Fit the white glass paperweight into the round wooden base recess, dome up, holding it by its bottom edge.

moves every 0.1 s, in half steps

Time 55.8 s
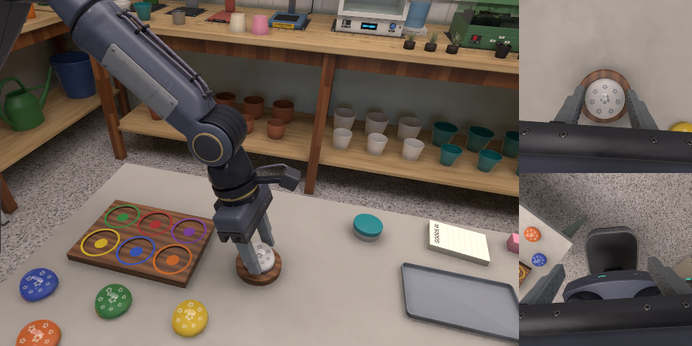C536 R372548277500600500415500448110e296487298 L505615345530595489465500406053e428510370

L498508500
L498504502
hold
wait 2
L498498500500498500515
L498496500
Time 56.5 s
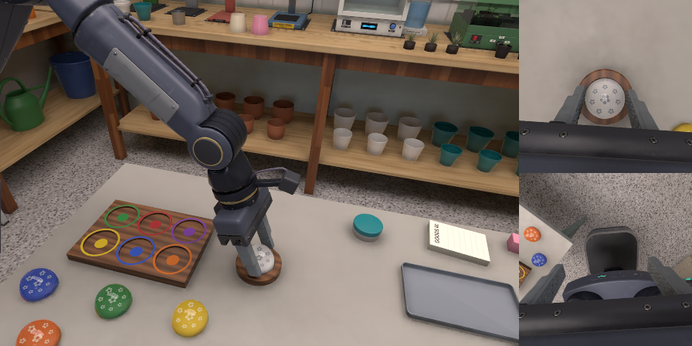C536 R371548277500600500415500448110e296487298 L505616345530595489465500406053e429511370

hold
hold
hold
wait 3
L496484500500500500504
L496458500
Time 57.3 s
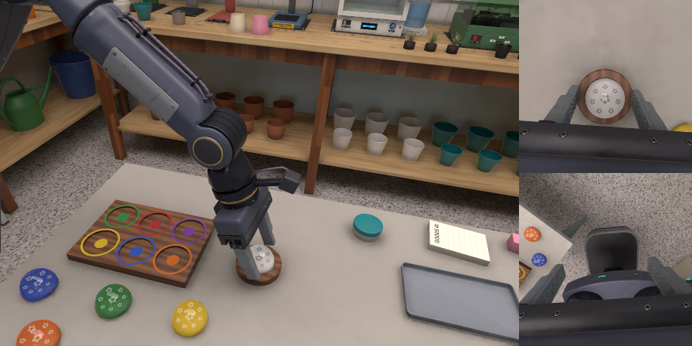C536 R372548277500600500415500448110e296487298 L505615345530595489466500406068e428511370

L490430504500500500524
L476416509
L460414515498500500533
L447422518
L445436518
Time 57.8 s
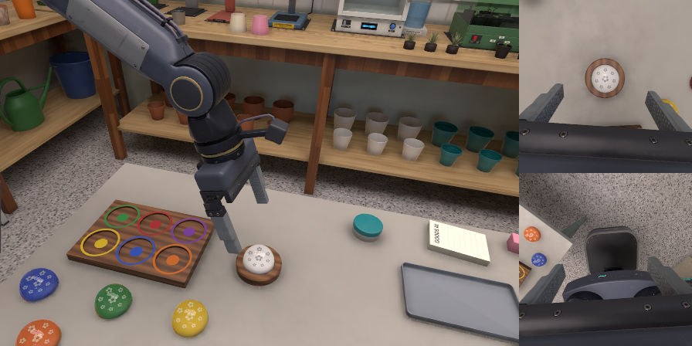C536 R371548277500600500415500448110e296487298 L498596348531594488466499406110e415500374

L454452515
L468468511
L484486508
L494496502
hold
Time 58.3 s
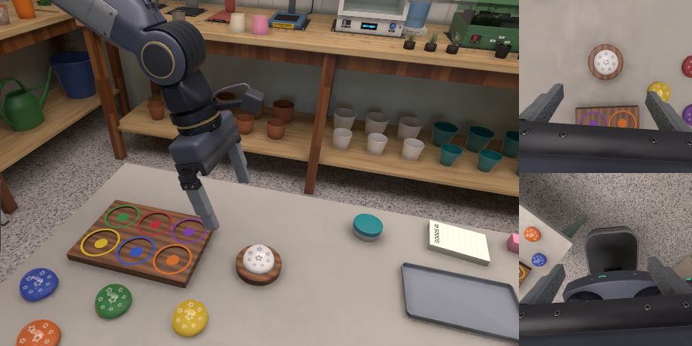C536 R372548277500600500415500448110e296487298 L491589351530595488466499406110e407495377

hold
hold
hold
hold
hold
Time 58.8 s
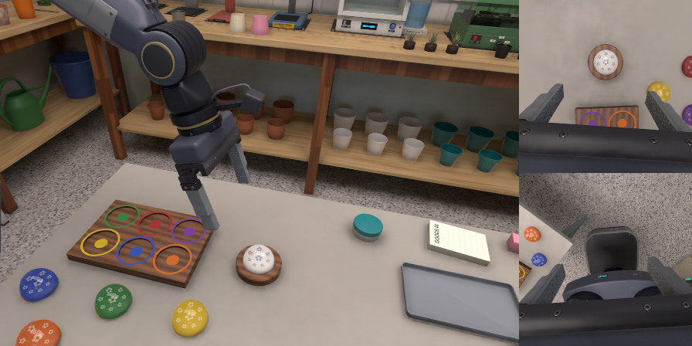C536 R371548277500600500415500448110e296487298 L491589351530595488466499406110e407495377

hold
hold
hold
hold
hold
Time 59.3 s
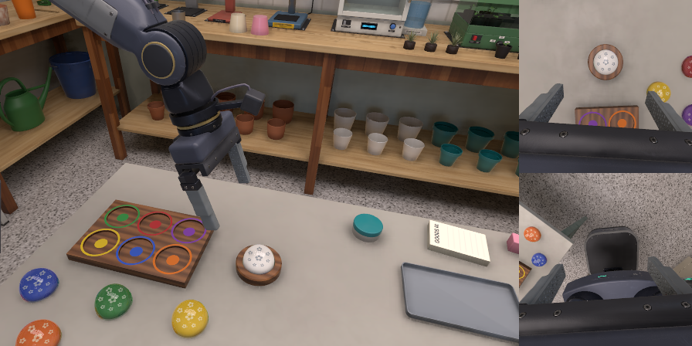C536 R371548277500600500415500448110e296487298 L491589351530595488466499406110e407495377

done
